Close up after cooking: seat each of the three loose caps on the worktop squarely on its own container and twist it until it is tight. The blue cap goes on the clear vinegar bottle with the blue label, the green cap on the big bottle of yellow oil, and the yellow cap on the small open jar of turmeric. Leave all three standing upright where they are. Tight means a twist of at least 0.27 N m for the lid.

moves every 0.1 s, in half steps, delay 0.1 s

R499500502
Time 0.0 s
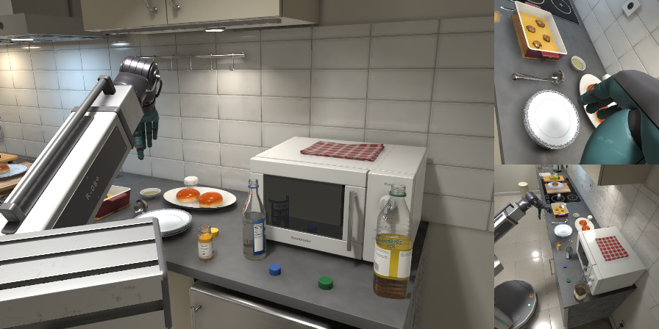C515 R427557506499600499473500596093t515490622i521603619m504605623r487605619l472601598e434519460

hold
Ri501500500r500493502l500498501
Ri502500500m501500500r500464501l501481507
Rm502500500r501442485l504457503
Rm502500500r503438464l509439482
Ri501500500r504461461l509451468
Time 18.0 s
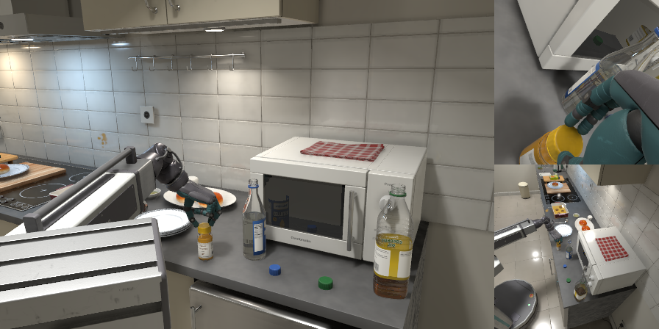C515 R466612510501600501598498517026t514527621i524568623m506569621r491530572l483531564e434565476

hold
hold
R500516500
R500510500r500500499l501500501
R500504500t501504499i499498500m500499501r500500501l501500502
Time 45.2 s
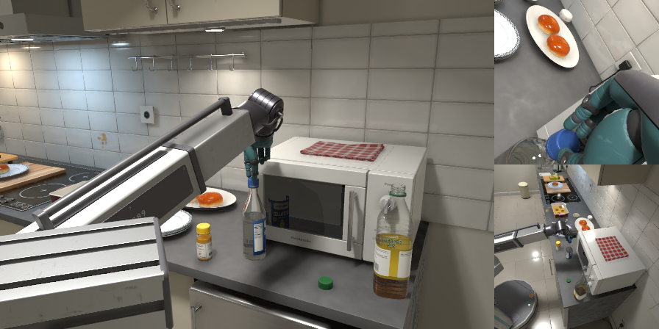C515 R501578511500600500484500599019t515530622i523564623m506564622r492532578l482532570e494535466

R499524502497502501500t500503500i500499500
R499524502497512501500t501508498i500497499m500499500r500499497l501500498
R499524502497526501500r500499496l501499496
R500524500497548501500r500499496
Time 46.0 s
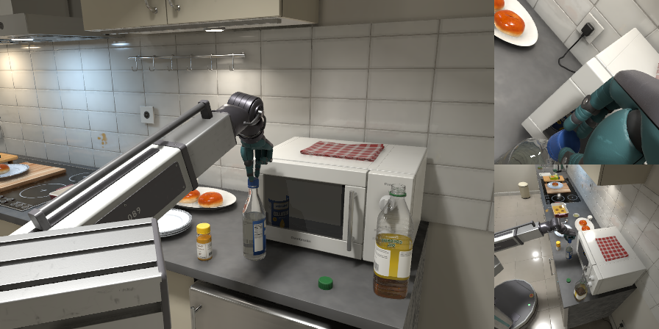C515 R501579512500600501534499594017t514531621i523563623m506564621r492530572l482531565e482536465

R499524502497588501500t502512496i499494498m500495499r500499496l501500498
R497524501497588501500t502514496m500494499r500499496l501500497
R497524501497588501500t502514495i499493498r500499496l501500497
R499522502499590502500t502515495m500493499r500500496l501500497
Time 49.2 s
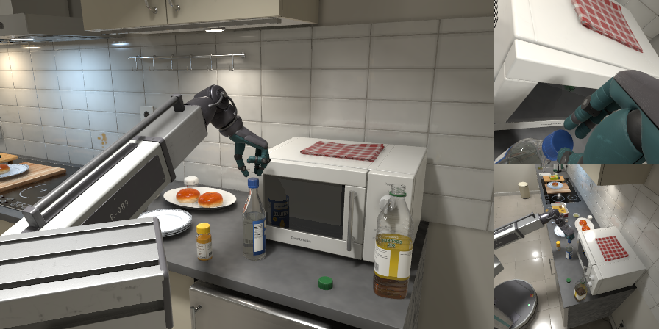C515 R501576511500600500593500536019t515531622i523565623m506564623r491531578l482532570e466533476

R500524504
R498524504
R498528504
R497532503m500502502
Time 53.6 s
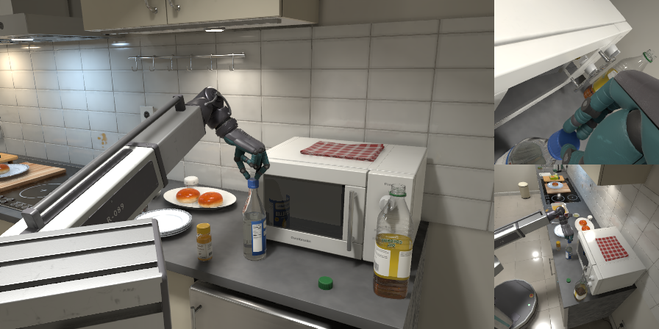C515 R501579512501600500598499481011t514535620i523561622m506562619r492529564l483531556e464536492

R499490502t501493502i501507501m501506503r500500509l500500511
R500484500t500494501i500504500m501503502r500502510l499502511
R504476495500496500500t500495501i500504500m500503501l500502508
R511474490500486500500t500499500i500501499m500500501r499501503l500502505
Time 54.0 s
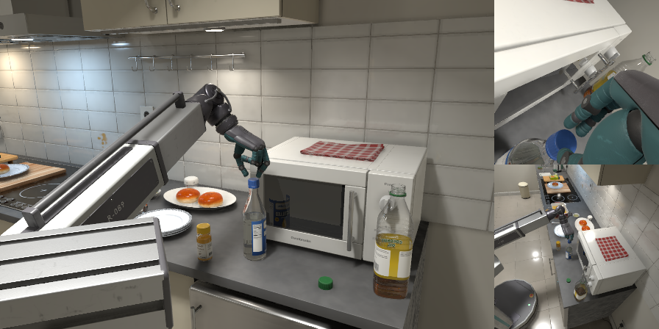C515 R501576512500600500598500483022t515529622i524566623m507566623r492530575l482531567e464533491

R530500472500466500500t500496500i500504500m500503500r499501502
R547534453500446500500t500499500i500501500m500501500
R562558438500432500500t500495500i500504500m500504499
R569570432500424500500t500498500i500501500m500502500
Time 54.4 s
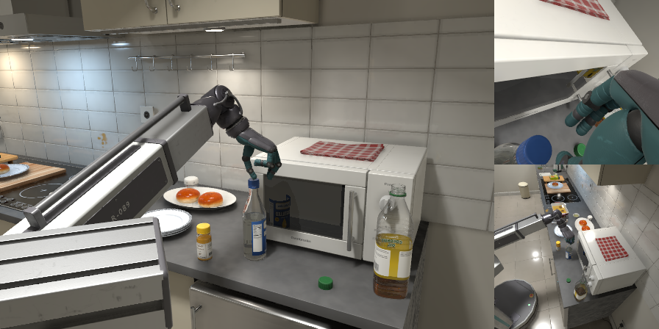C515 R509578504500600500599500513027t515527622i524569623m506569623r491532578l482532570e469534479

R573576427500420500500t500495500i500505500m500505500
R572576429500420500500t500498500i500502500m500502500
R574574430501420498500t500495500i500505500m500504500
R575576428501422498500t500498500i500501500m500501500
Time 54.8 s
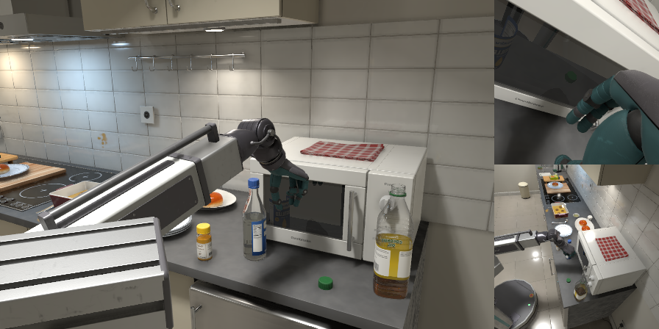C515 R524594489499600499575501566035t515523622i524573623m506573623r491532578l482532570e487547453

R575576428500422500500t500496500i500504500m500504500
R571576433500424500500t500499500i500501500m500502500
R559574445500436500500t500495500i500505500m500505500
R541570461500454500500t500495500i500505500m500505500
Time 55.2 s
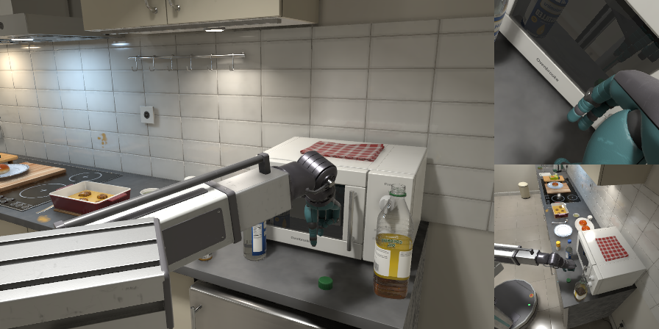C515 R540610474499600500528500596041t515520622i524576623m506576623r491532578l482532570e512560434

R520558478499474497500
R506540492499490497500
R500520500
hold
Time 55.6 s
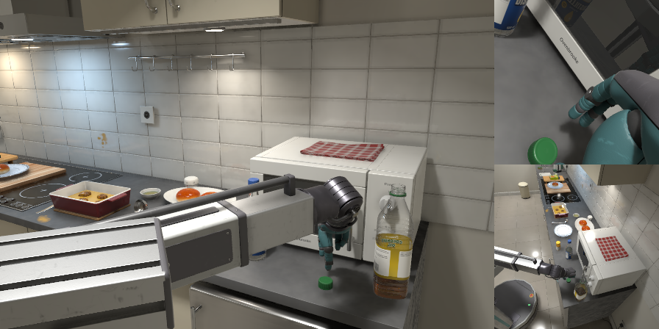C515 R545621470500600500512500599050t514515622i524580623m507581623r491532578l482532570e523571429

hold
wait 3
R497498501
hold
hold
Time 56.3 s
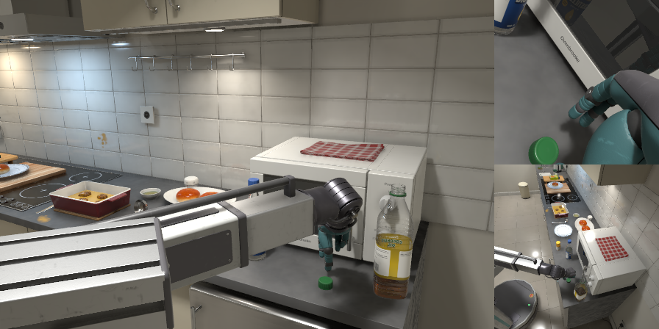C515 R545621470500600500512500599051t515515622i524580623m507581623r491532578l482532570e523571429

R497500501
hold
R497502503
R498518504
R498536504
R498550504
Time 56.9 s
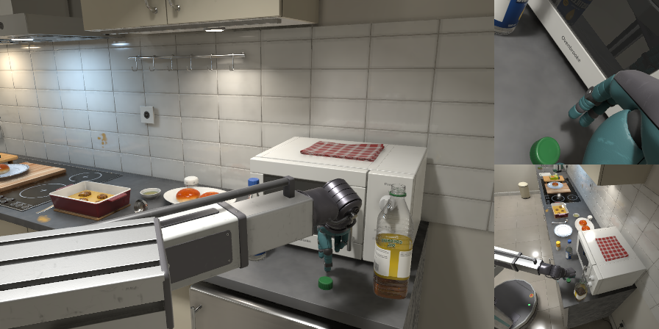C515 R544623470500600500512500599051t515515622i524580623m507581623r491532578l482532570e523573429

R497558503
R497550503
R499534502t500501500i500498500m500498500
R499516502t500504500i500494500m500495500
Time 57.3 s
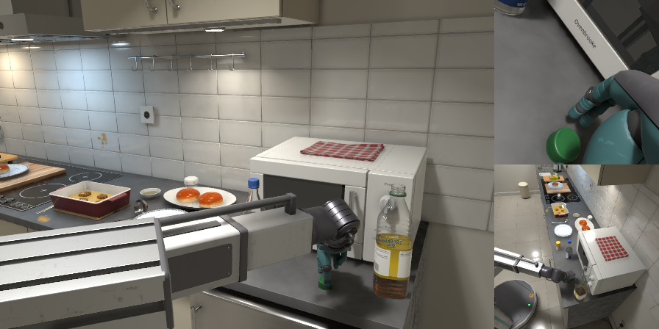C515 R544634470500600500512500599051t515515622i524581623m507581623r491532578l482532570e523582430

Rm500495500
R497500501i500495500m500495500
Ri500495500m500495500
Rt500501500i500495500m500495500
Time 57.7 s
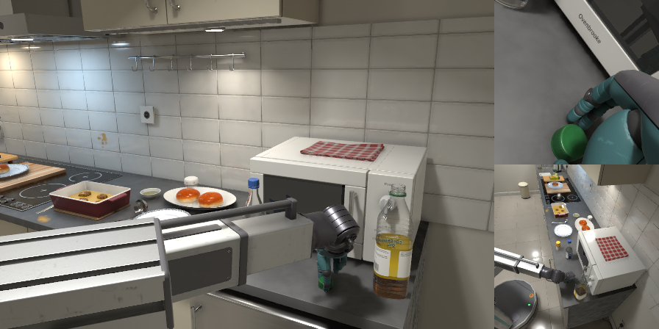C515 R544636470500600500512500599042t515518622i524575623m506576623r491532578l482532570e523584430

Rt500502500i500495500m500495500
Rt500504500i500495500m500495500
Rt500504500i500495500m500495500
Rt500505500i500495500m500495500
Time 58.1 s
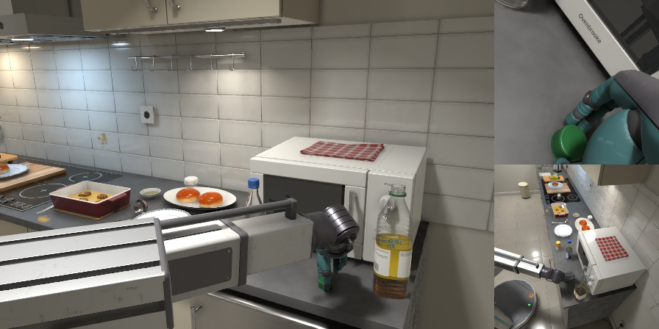C515 R544636470500600500512500599034t515520622i524569623m506569623r491532578l482532570e523584430

Rt500501500i500499500m500499500
Rt501512498i499496499m500495498r500499498l501500499
Rt502522494i498491498m499490496r500499496l501499496
Rt503528490i498486496m499486494l502499496
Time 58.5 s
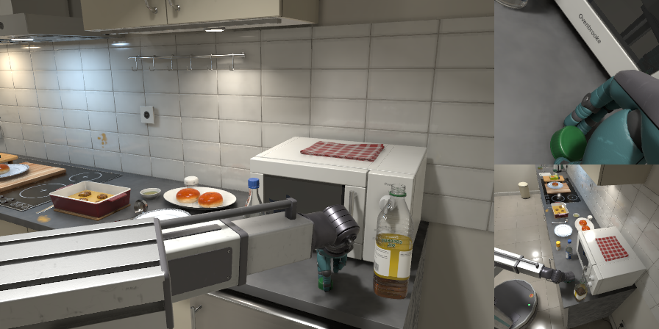C515 R544636470500600500512500599031t515521622i524567623m507568623r491532578l482532570e523584430

Rr500499496l502499496
Rt503527490i498484496m500485494r500499496l502500496
Rr500499496l501499496
Rr500499496l501499496
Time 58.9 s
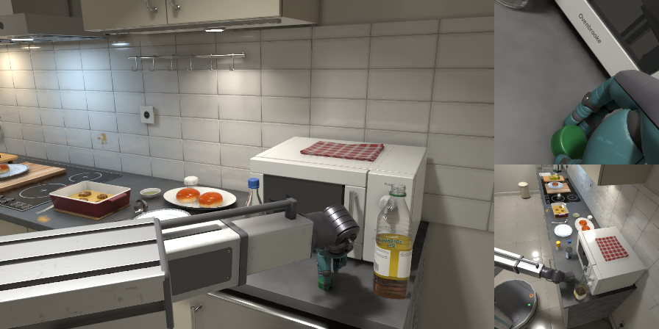C515 R544636470500600500512500599028t515523622i524566623m506567623r491530574l483531565e523584430

Rt502527490i498485496r500499496l501499496
R499496502r500499496
R499482502r500499496l500500498
R498462499r500499496l500501498
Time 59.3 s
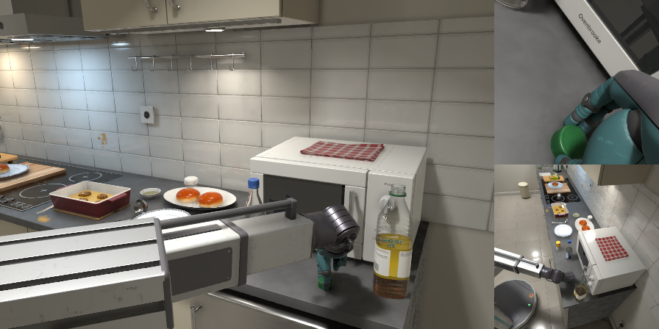C515 R544636470500600500512500599028t515523622i524566623m507567623r491529570l484530560e523584430

R499436497500502500500
R501412494500506500500r500500496l500501499
R502394486500514500500
R503384477499520502500
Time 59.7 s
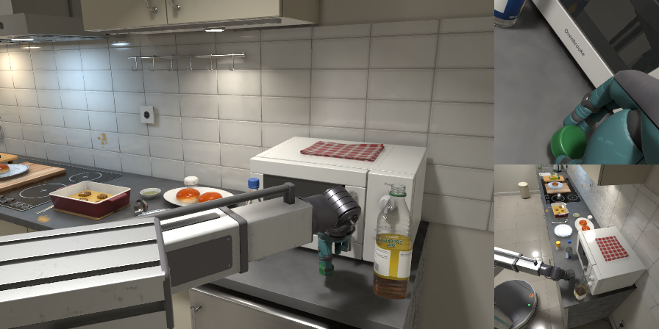C515 R545623469501600500514500599028t515523622i524565623m507567623r492528566l483531557e523573429

R503378473500524500500
R506380472500526500500t503528490r500501497
R508380471500524500500
R512378473500524500500
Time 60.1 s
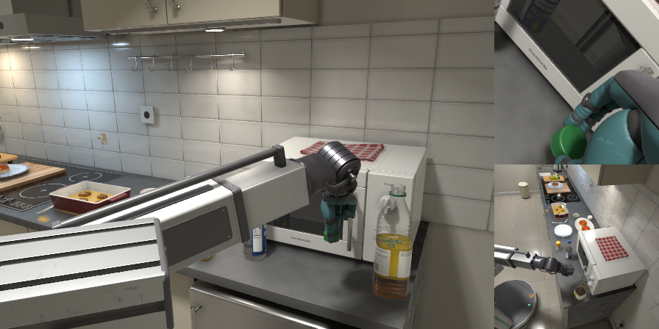C515 R546598464500600500530500595028t515523622i524565623m507567623r492529565l483531556e519552424

R518382475500520500500
R527382479500514500500
R545390487500504500500
R563400495499494502500
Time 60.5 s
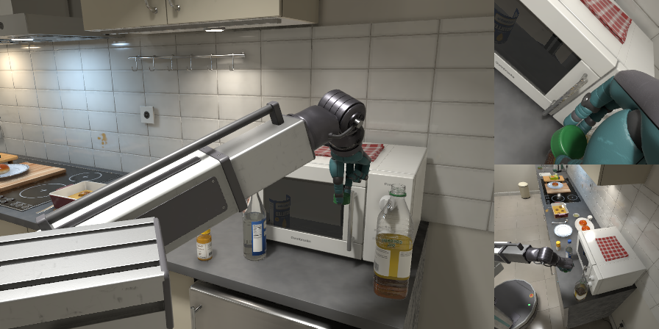C515 R550572458500600500544500590028t515523622i524565623m507567623r492529564l483531556e520530420

R587428510497476501500
R603456523498460499500
R604480528500456500500
R587492525500462500500
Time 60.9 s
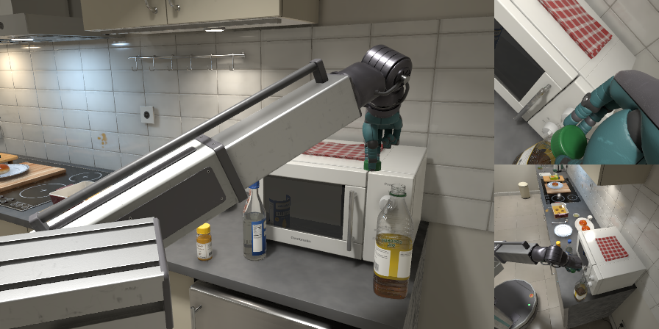C515 R568556459500600499529501596028t515523622i524565623m507567623r492529564l483531556e543514423

R557506519501474498500
R527516512501486498500
R507512505501494498500
R499502502
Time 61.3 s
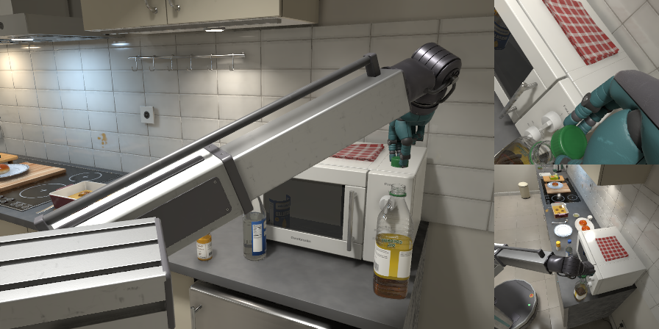C515 R582557463500600500508500600028t515523622i524565623m507567623r492529564l483531556e562514426

hold
R497498503500500500500
R497502503
R498514505499500502500
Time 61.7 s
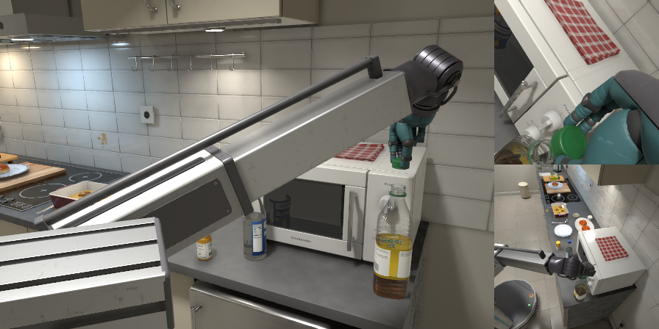C515 R583557463500600500507500600028t515523622i524565623m507567623r492529564l483531556e562515426

R498528505498500504500
R498538505498500504500
R498544505497500503500
R498538505t504528490
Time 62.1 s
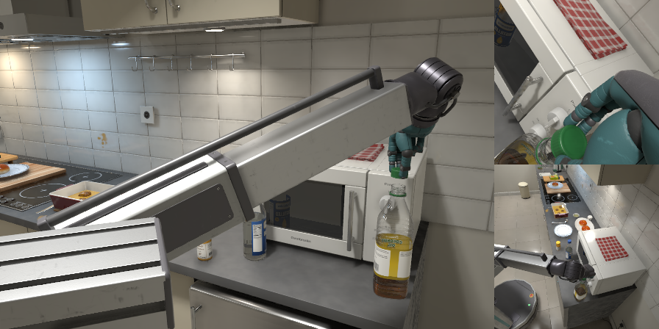C515 R583564464498600499507501600028t515523622i524565623m507567623r492529564l483531556e563520427

R498528504
R497520501
R497516501
hold
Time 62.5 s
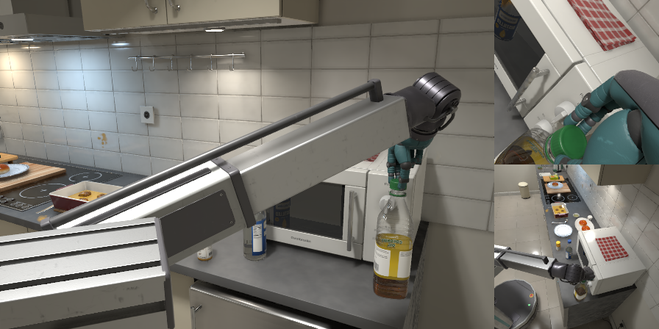C515 R583570464497600498507502600028t515523622i524566623m507567623r492529564l483531556e563525428

R497502501
hold
hold
R497504503
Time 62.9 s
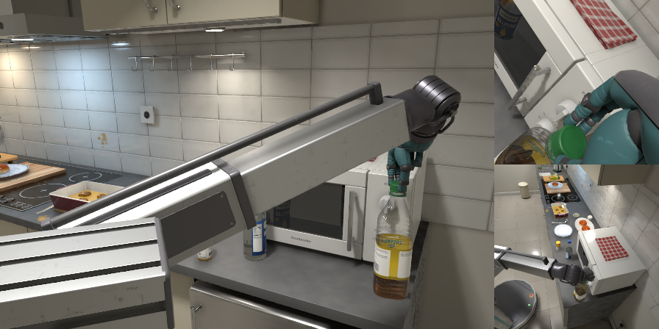C515 R583571464497600498507502600028t515523622i524565623m507567623r492529564l483531556e563527428

R497510503
R497512503
R498516504500502500500
R498516504500510500500
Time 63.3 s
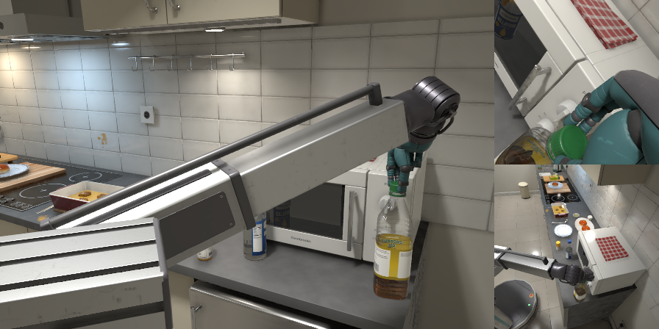C515 R583572464498600498507502600028t515523622i524565623m507566622r492529564l483531556e563527428

R499514502499524502500m499487496
R499514502499544502500
R501514503500564500500
R499514502500574500500
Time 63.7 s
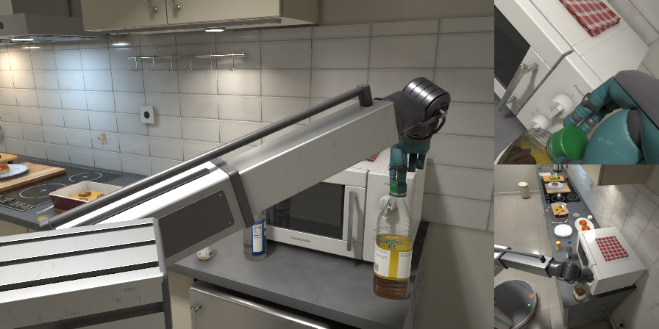C515 R583572464497600499531502595028t514522622i524565623m506566623r492529564l483531556e559528427

R499514502500578500500
R499514502500580500500
R499514502498580499500t504528490m499486494
R498514504498580499500
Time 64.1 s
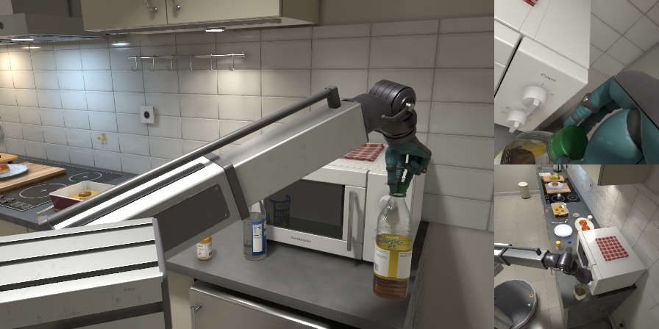C515 R583572464496600501578502563028t514523622i524565623m506566623r492529564l483531556e546528431

R499514502500580500500
R497514501500582500500
R497514501498582499500
R498514504498580499500
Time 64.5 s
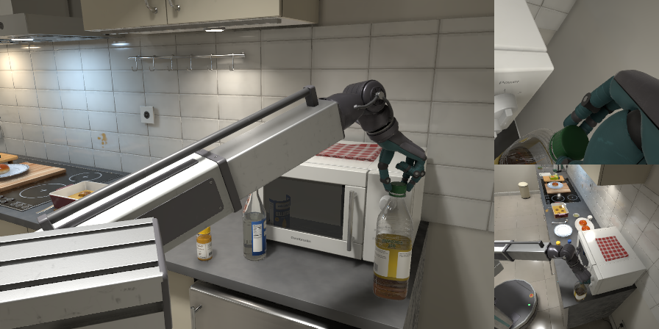C515 R583572463498600503600502508028t513523621i524565623m505566622r492529564l483531556e537528442

R498514504500580500500
R497514503500580500500
R497514503499580502500
R498514504499578502500
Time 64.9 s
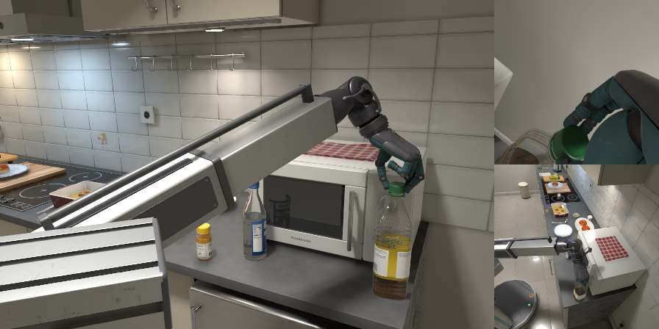C515 R583572463500600504588502452028t513523621i524565623m505566622r492529564l483531556e537528455

R498514504499572502500
R498514504497554501500
R498514504499536502500
R498514504499518502500
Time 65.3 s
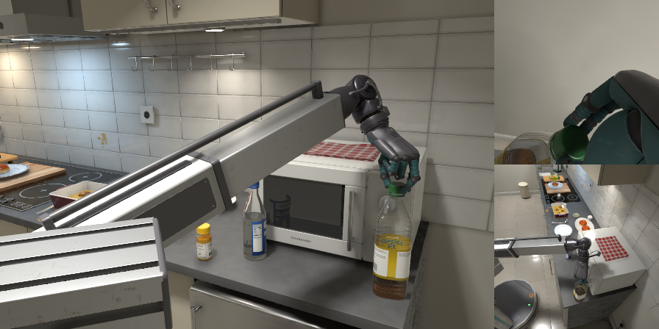C515 R583572463502600503557501418028t513523621i524565623m505566622r492529564l483531556e543528467

R498512504499506502500
R498506505
R498500505t503521494i498490498m500489497r500500499
Rt501507498i499497499m500496499l501500500
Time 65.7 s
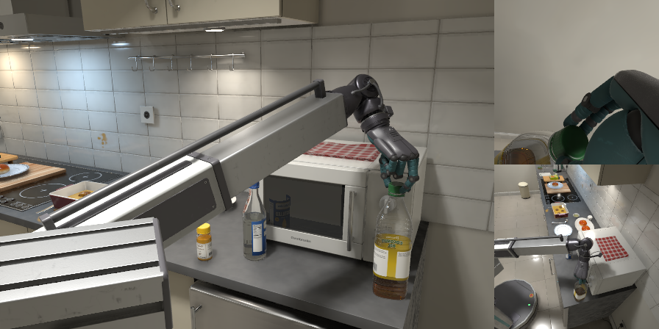C515 R583572463501600503553501415028t513523621i524565623m505566622r492529564l483531556e545528468

Rt500499500i500500499m500500499r499500500l499500500
Ri500500499m500500499r499500500l499500500
Ri500501500m500501500r500500499l500500501
Rt500500499m500501500r501500500l501500500
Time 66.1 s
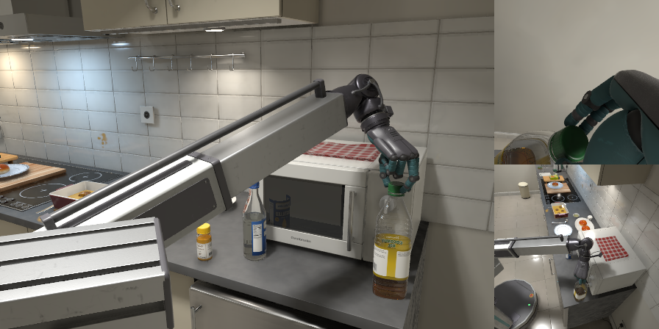C515 R583572463501600503553502415032t513520622i524566622m505568622r491529564l482531556e545528469

Rt500498499i500503500m500503500
Rt501495500i500509500m500507500r500500503l500500502
Rt501496500i500510500m501508500r499501507l500499506
Rt501499501i500506500m501507500r499501505l500500508
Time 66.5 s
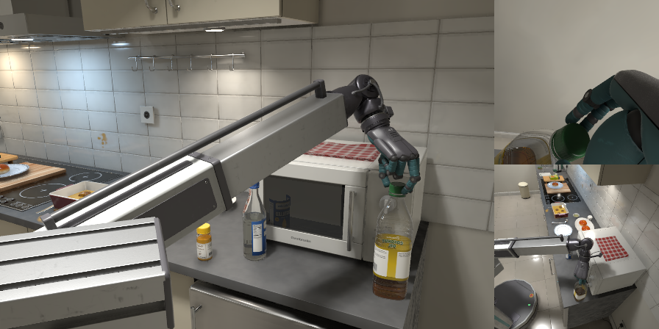C515 R583572463501600503553502415040t514518621i524573623m505573622r492529566l482531557e545528468

R497496501t501502501m501502501r499501508l501500508
R497482501r500501507l500501504
R497470501l500500505
R497468501m500499500r500501503l500500504
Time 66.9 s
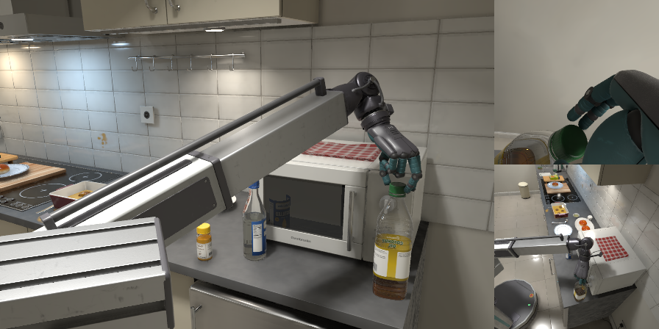C515 R583570463501600503553502415043t515519622i524576623m506577623r491530575l482531565e545526468

R497474501500498500500t500501500i500499501m500498500r500501502l500501505
R496484505500486500500t500505500i500495501m500494500
R493494506498470499500i500495500
R494500504498442499500t500505500i500493500m500494500l500501501
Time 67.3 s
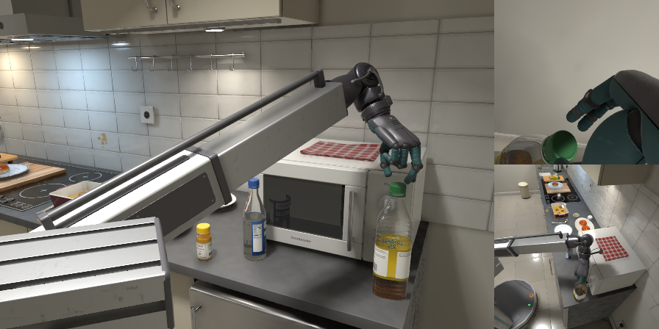C515 R583566463501600503559502419037t515521622i524574624m506573623r491532578l482532570e545522468

R497500503497418501500t500504500i500494500m500495500
R496498500498404499500t500504500
R496498500498398499500t500502499i499497499m500498499
R496498500499398497500t500503500i500499500m500499500
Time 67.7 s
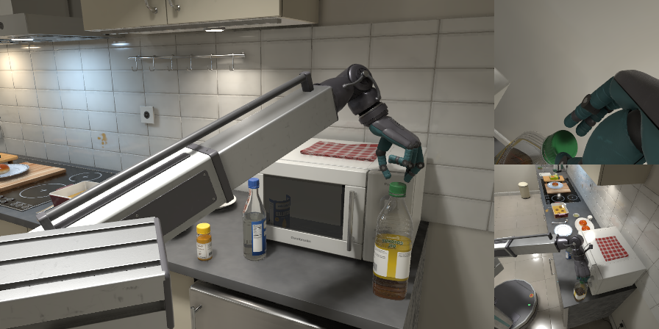C515 R582566464499600501595502468026t515526622i524567623m506567623r491532578l482532570e537522457

R497498501499398497500
R500498500499396497500t500501500i500501500
R500498500501398498500
R500500500500400500500
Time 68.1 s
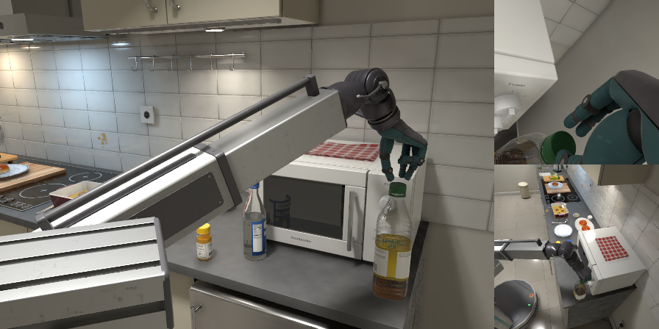C515 R582566463500600499590501543023t515528622i524567623m506567623r491532578l482532570e537523439

R499500502500408500500
R499498502502430501500
R497498501502454501500
R497498501502478501500
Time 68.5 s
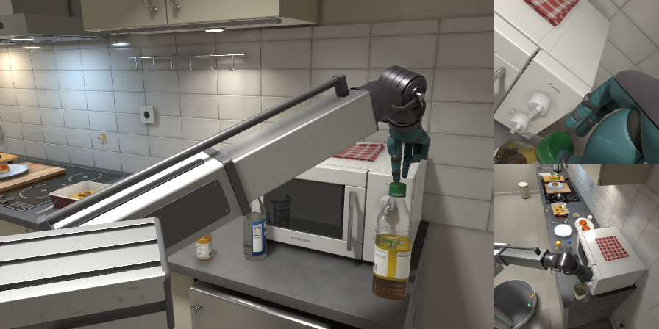C515 R583565463500600499551500586024t515528622i524567623m506567623r491532578l482532570e548523429

R497498503502492501500
hold
R497500501
hold
hold
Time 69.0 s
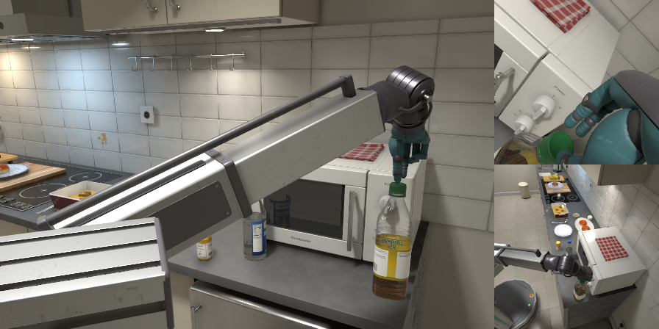C515 R583566463500600500545500589024t515528622i524567623m506567623r491532578l482532570e551523427

R496510498
R493520495
R495520498
R497516501
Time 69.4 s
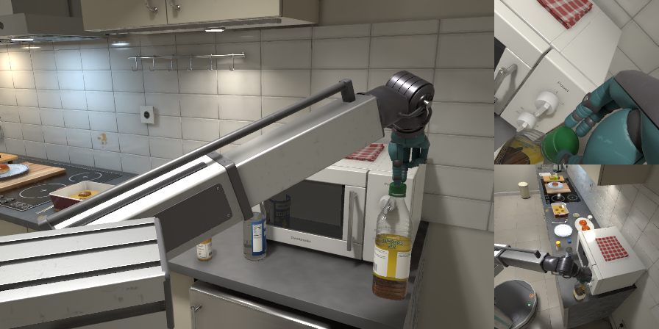C515 R582568462500600500546500589024t515528622i524567623m506567623r491532578l482532570e551525426

R499518502m500501500
R499520502497502501500
R499520502497512501500
R499520502499524502500
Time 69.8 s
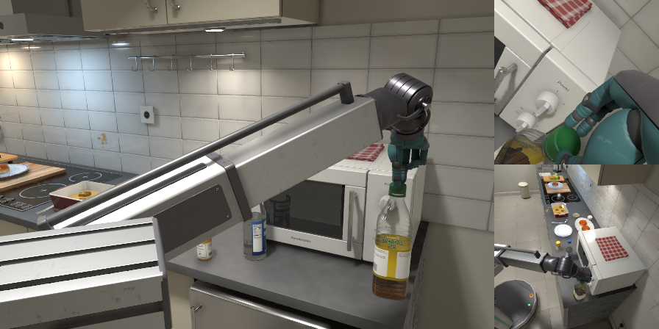C515 R582569463501600501547499588024t515528622i524567623m506566622r491532578l482532570e550526426

R499520502498546504500t500503500i500498500
R499520502497564503500t501507498i500495499m500498500r500499496l501500498
R499520502497574501500t501508498l501499496
R499520502499580502500t502509498i499495499m500497500r500499496
